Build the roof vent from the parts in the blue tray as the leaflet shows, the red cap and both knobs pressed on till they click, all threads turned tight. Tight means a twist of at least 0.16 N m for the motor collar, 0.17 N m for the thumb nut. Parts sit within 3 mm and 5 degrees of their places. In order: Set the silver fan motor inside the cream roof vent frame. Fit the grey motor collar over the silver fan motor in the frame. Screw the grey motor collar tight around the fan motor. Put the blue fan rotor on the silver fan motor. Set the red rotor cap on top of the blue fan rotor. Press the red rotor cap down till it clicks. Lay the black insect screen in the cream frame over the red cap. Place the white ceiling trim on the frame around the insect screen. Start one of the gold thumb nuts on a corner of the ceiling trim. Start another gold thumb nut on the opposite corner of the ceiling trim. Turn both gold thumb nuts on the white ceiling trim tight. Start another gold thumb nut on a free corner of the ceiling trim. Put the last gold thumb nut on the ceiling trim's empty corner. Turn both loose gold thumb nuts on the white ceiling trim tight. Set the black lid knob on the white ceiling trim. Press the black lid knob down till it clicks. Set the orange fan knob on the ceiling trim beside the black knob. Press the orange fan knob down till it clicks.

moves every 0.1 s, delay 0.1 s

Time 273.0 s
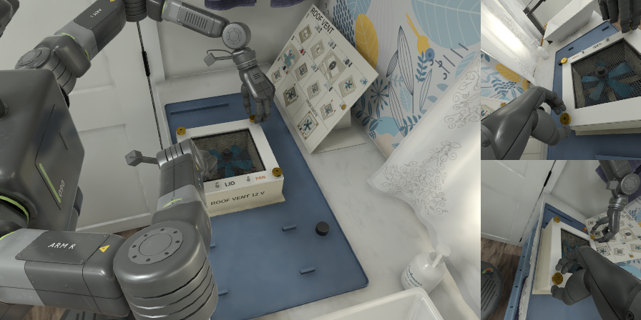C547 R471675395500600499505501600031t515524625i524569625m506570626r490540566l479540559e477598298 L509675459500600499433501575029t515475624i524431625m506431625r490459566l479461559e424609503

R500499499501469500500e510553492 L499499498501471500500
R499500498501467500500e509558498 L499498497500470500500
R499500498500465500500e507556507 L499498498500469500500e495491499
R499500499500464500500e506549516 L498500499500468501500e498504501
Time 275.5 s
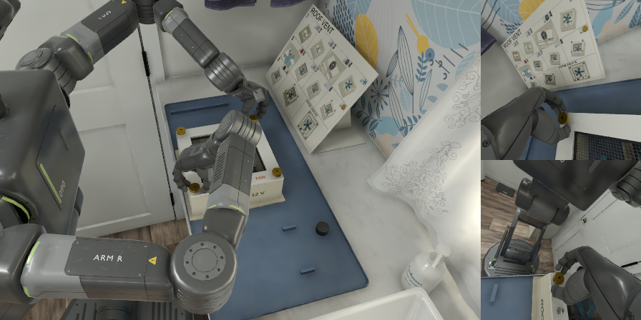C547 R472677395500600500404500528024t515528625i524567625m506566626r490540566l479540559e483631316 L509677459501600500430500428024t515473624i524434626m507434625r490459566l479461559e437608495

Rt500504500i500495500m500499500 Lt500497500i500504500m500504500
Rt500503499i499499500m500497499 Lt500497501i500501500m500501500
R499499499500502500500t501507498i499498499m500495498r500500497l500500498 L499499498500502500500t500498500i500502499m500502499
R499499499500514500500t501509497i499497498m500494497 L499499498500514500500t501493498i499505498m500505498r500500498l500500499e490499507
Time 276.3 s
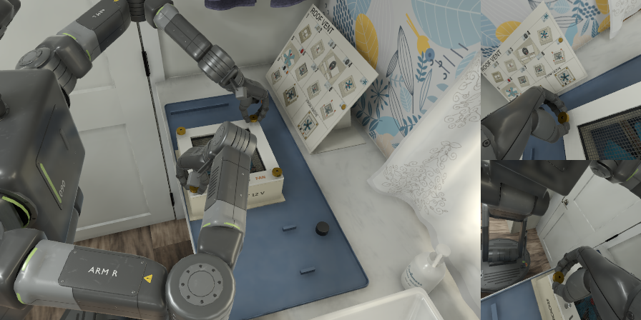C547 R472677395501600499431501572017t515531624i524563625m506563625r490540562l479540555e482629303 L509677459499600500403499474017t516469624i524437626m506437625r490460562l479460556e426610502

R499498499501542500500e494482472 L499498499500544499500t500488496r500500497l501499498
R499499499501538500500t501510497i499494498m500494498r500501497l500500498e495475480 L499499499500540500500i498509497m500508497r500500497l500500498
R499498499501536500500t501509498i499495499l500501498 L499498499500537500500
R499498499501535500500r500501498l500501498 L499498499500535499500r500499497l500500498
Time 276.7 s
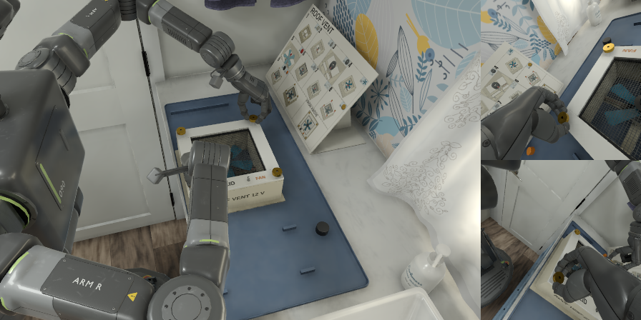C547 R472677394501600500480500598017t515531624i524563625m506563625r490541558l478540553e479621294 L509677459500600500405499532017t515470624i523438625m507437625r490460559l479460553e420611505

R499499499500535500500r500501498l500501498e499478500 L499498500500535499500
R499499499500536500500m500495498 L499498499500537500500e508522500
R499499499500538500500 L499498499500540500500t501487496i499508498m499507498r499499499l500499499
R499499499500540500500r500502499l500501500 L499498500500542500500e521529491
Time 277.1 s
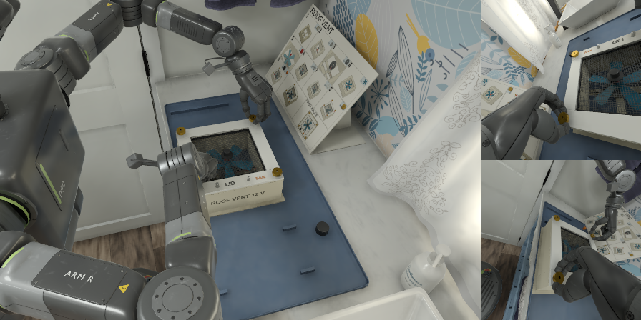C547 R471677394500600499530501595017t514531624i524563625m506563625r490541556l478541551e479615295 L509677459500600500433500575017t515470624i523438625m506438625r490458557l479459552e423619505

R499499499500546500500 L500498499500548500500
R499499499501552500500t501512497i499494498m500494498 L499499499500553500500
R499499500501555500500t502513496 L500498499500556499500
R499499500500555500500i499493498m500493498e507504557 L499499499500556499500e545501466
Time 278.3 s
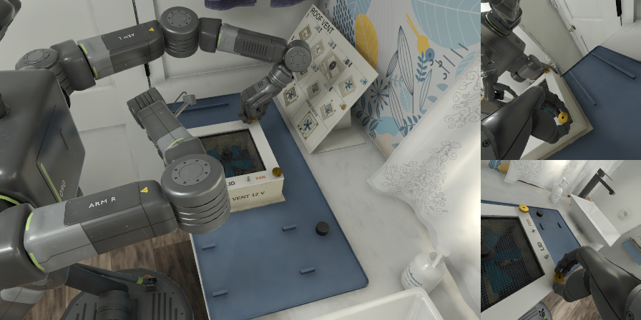C547 R471677395500600500567500426016t514532624i524563625m506563625r490543556l478542551e480615342 L509677459500600499599500512017t516470624i524438626m506439625r490457556l478459551e461617470

R499499499500509500500t502511496i499495498m500494498 L499498500501510499500
R499499499500507500500t502509498i499496499m500495499 L499498500501507499500t498488497m500504498
R499499499500507500500e499497502 L499498500501507499500t498490497i499507497m500503498
R499498499500507500500 L499498499501507500500t499491498i499506498m500503499
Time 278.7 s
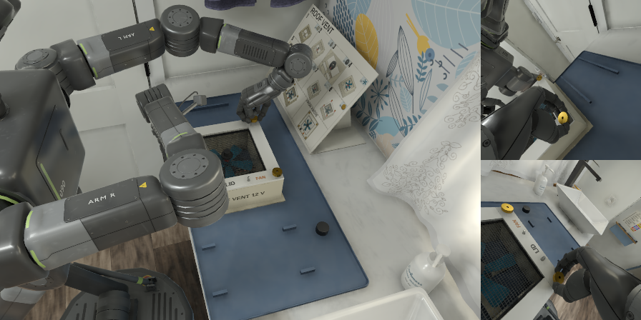C547 R471677395500600500557500418017t515531624i524563625m506563626r490543556l478542551e479614344 L510677459500600499600500499017t514470624i524438626m506438625r490457556l478459551e462616469

R499499499500506500500 L499498499501507500500
R498499500500506501500e498493503 L499498499500507500500
R494500502499503502500e487459515 L499498499500507499500e501495497
R494500501499504501500e468422527 L499499499500507499500
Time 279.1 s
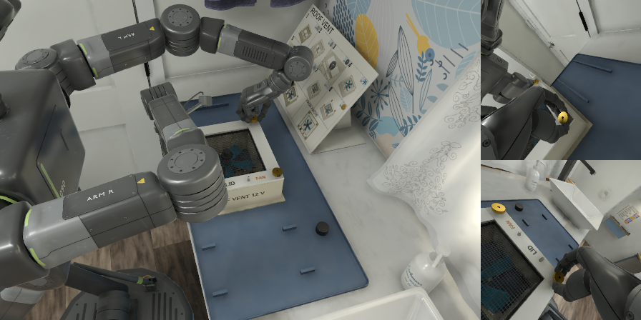C547 R471677395499600499551500414017t515532624i524564626m506563626r490543556l478542551e477607347 L510677459500600500599500489017t514470624i524437626m506438626r490457556l478459551e462615469

R500499498501507499500t501510497i498492498m500494497e458419528 L499498499500506500500
R502498497502507499500t499510497i498490497m500493497e470452517 L498498499500503500500t500490498i499508498m500505498
R501498497501503500500t499507498i498493498m501495498 Lt501491498i499507498m500504498
Rt500508497i499494498 Lt501488496
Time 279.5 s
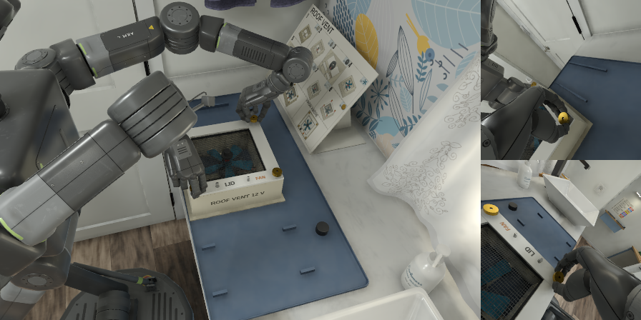C547 R471677395500600500545500410017t515532624i524563625m506563626r490543556l478542551e466586354 L509677459500600499599500484017t514471625i524439625m506439625r490457556l478459551e462614468

Lt501489497
Rt501510497m500496498 Lt501491497
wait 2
L498498500
hold
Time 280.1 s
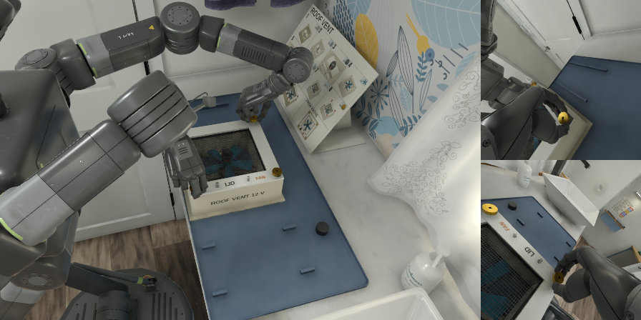C547 R471677395500600500545500411017t515531624i524563625m506562625r490543556l478542551e466586354 L509677459500600499599500484017t514471624i524438625m506439625r490457556l478459551e462614469

hold
Rt501509498i499496499m500497499 Lt501491498i499505499m500502499
Rt500504499i500499499m500499499 Lt501496499i500502499m500501499
Rt500499500i500501500m500501500e504505498 Lt500501500i500499500m500499500
Rt500499500i500501500m500501500 Lt500501500i500499500m500499500
Rt500498500i500502500m500502500 Lt500501500i500498500m500498500
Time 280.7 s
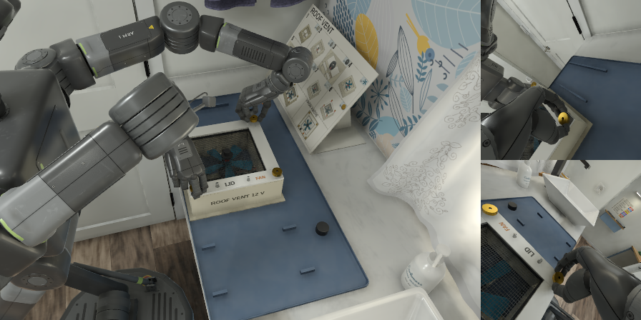C547 R471677395500600500545500411020t515529624i524564625m506563625r490543556l478542551e467587353 L509677459500600500599500484020t514473624i524437626m506438625r490457556l478459551e462614469

Rt500498500i500502500m500502500 Lt500502500i500497500m500497500
Rt500496500i500505500m500505500 Lt500504500i500495500m500495500r500500501
Ri500503500r500499502l500500503 Lt501504500i500495500m500495500r500503503l500501504
R499499499i500502500r500498506l501498505 Lt501501500m500496500r500502506l500501503
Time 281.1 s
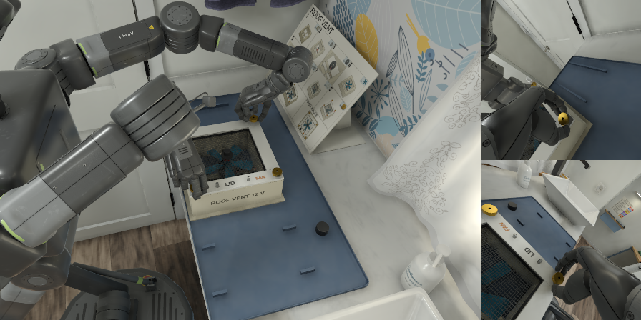C547 R471677395500600500545500411028t515525624i524568625m506568625r490543556l478542552e467587353 L509677459500600500599500484029t514476624i524432625m506433625r490458557l478459552e462614469

Rr500499504l501497506 Lr500501504l501503504
R499499499500499500500r500497504l501498504 L499498498500499500500r500500503l501501504
R499498499500487500500i500501500r500498504e507507493 L499497498500488500500r500500502l501500504
R499496499500472500500l500500502e516515482 L499496499500474500500r500500502
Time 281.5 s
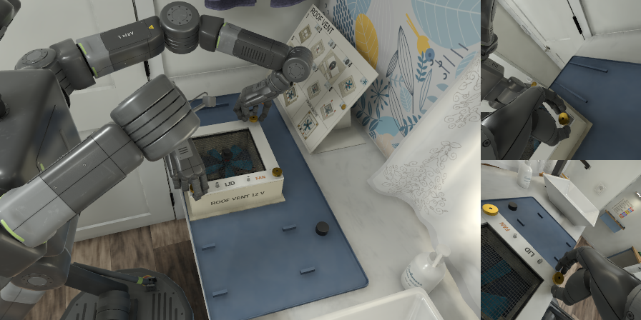C547 R471677395500600500550500414029t515525624i524569625m506569625r490539563l479539558e468587352 L509676459500600500599500490030t514476624i524431625m506431625r490460562l479461558e462614469

R499496498500457500500e526528468 L499495500500460500500r500500502l500500502
R499495498500447500500r500501501e530540459 L499495499500450500500r500500502
R499497498501442500500r500501501e528542450 L499496499500445500500r500500502
R499497499501441499500r500501501 L499497500500444500500
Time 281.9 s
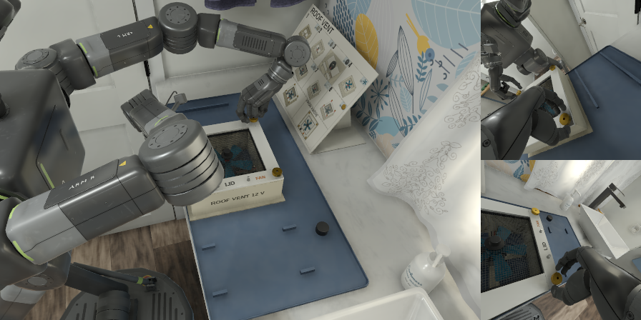C547 R471675395499600500594501466030t515524624i524569625m506569625r490540565l478539559e479601336 L510675459500600500585500552030t514476624i524431625m506431625r490460565l478461560e458616475

R499499499501440499500 L498498500500444500500r500500501e469499541
R499498499500440499500 L497498500499444500500
R499499498500439500500 L497498500499443499500e457494542
R499499498500440500500 L498498499500444499500
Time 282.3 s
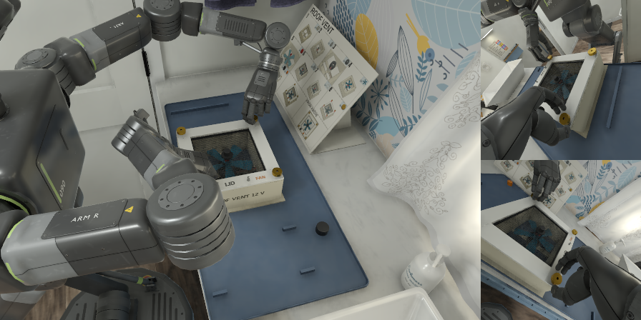C547 R471675395500600499587500549030t515524624i524569625m506569625r490540566l478539559e480602314 L509675460500600500522500598030t514476624i524431625m506431625r490460566l479461560e444615491

R500499498501446500500e492499452 L498498498500449500500
R500499498501453500500 L499498498499456499500
R501499499500458501500 L499499499499461499500
R501499500500462501500 L499499499499465499500e476491512
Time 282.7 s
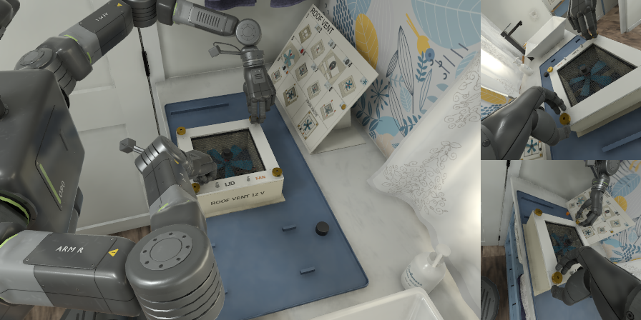C547 R471675394500600499535501594030t515524624i524569625m506569625r490540566l478539559e477600299 L509675459500600500458500591030t514476624i524431625m506431625r490460566l479461560e429613502

R501498500501467500500 L499498499500469500500
R501498500501470500500e502512494 L498498498500471500500
R501499499501470500500e507537491 L498499498500472500500
R500499499501468500500e509554492 L499499498500470500500
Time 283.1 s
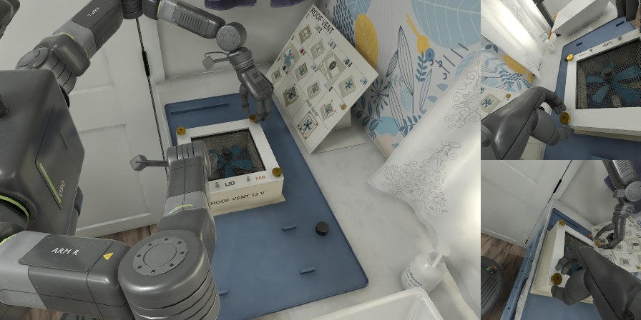C547 R472675395500600500492500600030t515524624i524569625m506569625r490540566l478539559e478604296 L509675459500600500425500566030t514476624i524431625m506431625r490460566l479461560e422608504

R499499498500466500500e509560502 L499498498500469500500
R499500498500464500500e507557510 L498499498500468501500e495493501
R499499499500463500500e505543519 L499497498500467500500e499504502
R499502500500461500500 L499501500500464500500e502514503
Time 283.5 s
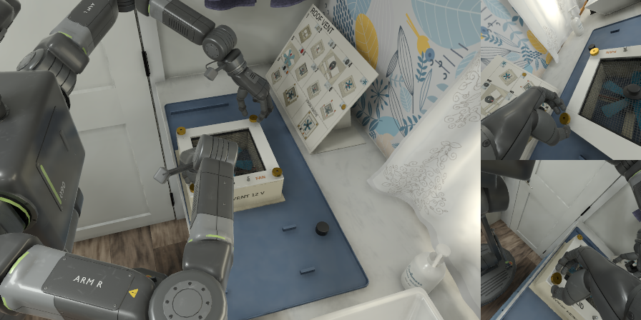C547 R472675394500600500446500584030t515524624i524569625m506569625r490540566l478539559e481626299 L509675459500600500404500527030t514476624i524431625m506431625r490460566l479461560e420605504

R500502500500460499500 L500499500500462499500e508517500
R500502499500460499500 L500499500500457500500
R499503499500460500500 L500500498500450500500
R499503499500469500500 L500502497500449500500
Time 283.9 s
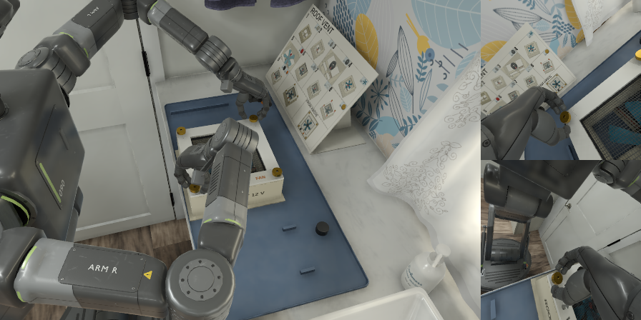C547 R472676395500600500409500542030t515524624i524569625m506569625r490540566l478539559e483631312 L509675459500600499406499467030t514476624i524431625m506431625r490460566l479461560e427609502

R500501499500483500500 L500502497501455500500
R500499498 L500502499501468500500
hold
L498499499500496500500
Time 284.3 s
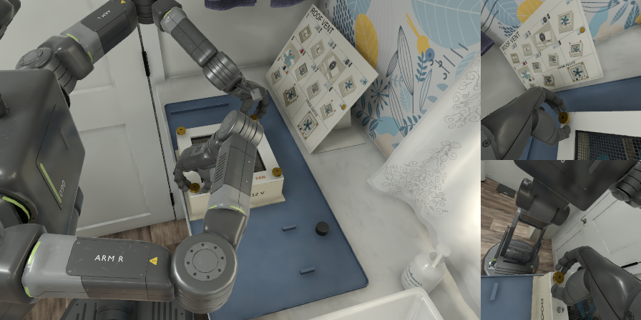C547 R472677395500600500404500527030t515524624i524569625m506569625r490540566l478539559e483631316 L509676459501600500430500428030t514476624i524431625m506431625r490460566l479461560e437609496

L498499499
hold
L500499499
hold
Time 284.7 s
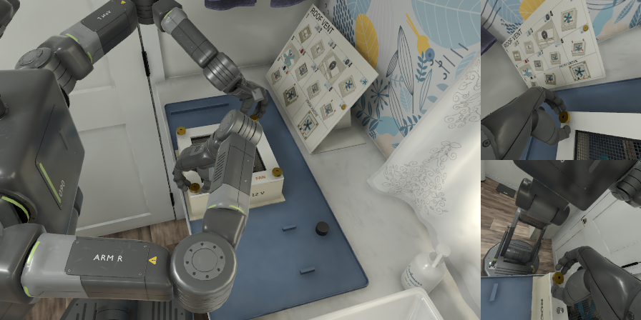C547 R472677395500600500404500528030t515524624i524569625m506569625r490540566l478539559e483631316 L509677459501600500430500428030t514476624i524431625m506431625r490460566l479461560e437609496

L500499498
hold
L500499499
hold
hold
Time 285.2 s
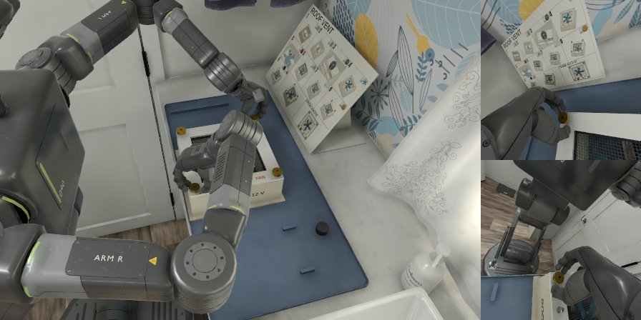C547 R472677395500600500404500528030t515524624i524569625m506569625r490540566l478539559e483631316 L509677459500600500430500428030t514476624i524431625m506431625r490460566l479461560e437609496

hold
Rt500505500i499496500m500495500 Lt501496500i500505500m500504500
R498499499
Rt500505500i500496500m500495500 Lt500496500i500506500m500505500
Rt500504500i500496501m500495500 Lt500497500i500505500m500505500
Rt500499500m500499500 Lt500497500
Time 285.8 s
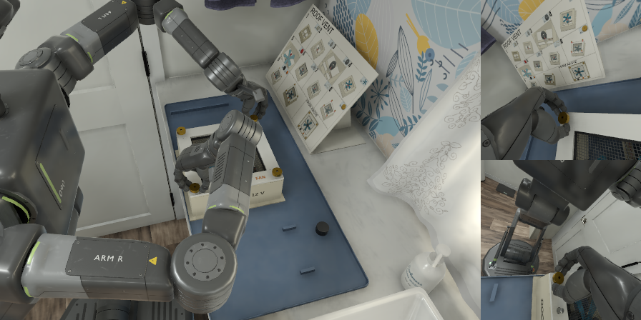C547 R472677395500600500404500528021t515529625i524565625m506564626r490540566l478539559e483631316 L509677459500600500430500428021t515472624i524436626m506436625r490460566l479461560e437609496

Rt500502499i500500499m500498499 Lt500499500m500501500
Rt501507498i500499499m500496498r500500499l501500499 Lt500494498i499504498m500502498r500500499l500500499
Rt501511497i499497498m500494497r500500497l501500497 Lt501488497i499507498m500505498r500500497l501500497
Rt501508498i499498499m500495498 Lt501487496i499507497m500506497
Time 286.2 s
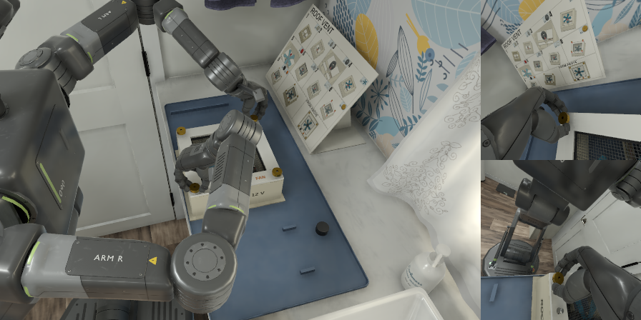C547 R472677395500600500404500528019t515530624i524564625m506563626r490540565l479539559e483631316 L509677459500600500430500428018t515471624i524438625m506437625r490460565l478461559e437609496

R499499499i500497499r500500497l501500497 Lt501487496i499508498m500506498r500500497l501499497
Rt501509498m500494498r500500497 Lt501487496m500506498r500500497
Rl500500498 Li498508498r500500497l500500498
R499499499500508500500t500509498r500500497l500500498 L499498498500507500500r500500497l500500498
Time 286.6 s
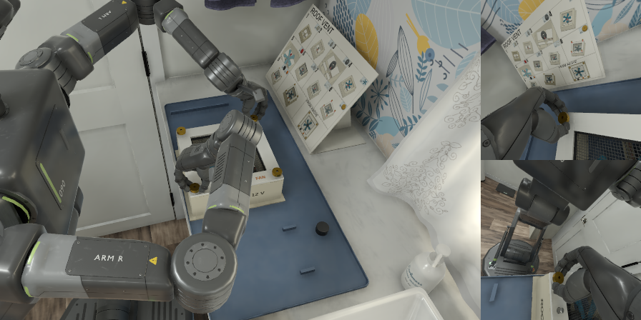C547 R472677395500600500404500528018t515531624i524563625m507563625r491540561l479539555e483631316 L509677459501600500430500428017t516470624i524438626m506437625r490460561l479460555e437609496

R499499499500521499500l500500498 L499498499500521500500
R498499498500535499500r499501497l500501498e497498467 L498499499500537500500r500499497l500499498
R498499498500546499500 L498499499500548500500e466506521
R499499498501549500500 L498499499500551500500
